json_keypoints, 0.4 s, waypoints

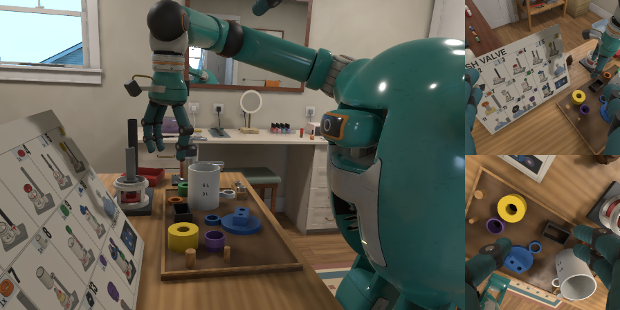R 499 -51 191, 0 -2 -100, 57 -82 1, 66, tips 0 -42 146, 12 41 147, -12 41 146. L 425 231 424, 70 -45 -56, -57 -82 -4, 126, tips 0 75 145, 12 -74 147, -12 -74 147. Base. Camera 495 589 333, -19 -95 -23, -98 18 5
{"right": {"points": [498.6, -48.7, 310.8, 474.4, -15.4, 190.2, 523.5, -85.8, 191.5], "thumb": [0.0, -42.0, 145.9], "index": [11.5, 40.5, 146.8], "middle": [-11.5, 41.3, 146.5]}, "left": {"points": [341.2, 285.0, 491.6, 383.3, 170.8, 421.3, 466.1, 291.0, 427.6], "thumb": [0.0, 75.1, 145.4], "index": [11.5, -74.1, 146.5], "middle": [-11.5, -74.1, 146.5]}, "base": [0.0, 0.0, 0.000]}

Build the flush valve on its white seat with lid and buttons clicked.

{"right": {"points": [469.1, 6.3, 240.9, 446.9, 43.0, 120.8, 490.8, -31.2, 120.9], "thumb": [0.0, -41.7, 145.9], "index": [11.5, 40.7, 146.8], "middle": [-11.5, 41.0, 147.2]}, "left": {"points": [340.1, 285.5, 491.5, 382.6, 171.3, 421.6, 465.2, 291.6, 427.9]}, "base": [-0.3, 0.1, 0.000]}
